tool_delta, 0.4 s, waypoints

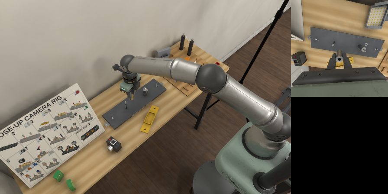R -65 922 671, 0 100 0, 54 0 84, 21. Base. Camera 1060, 1 82 58, 100 -1 0

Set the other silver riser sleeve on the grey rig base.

R524475509500500500490 B500500500
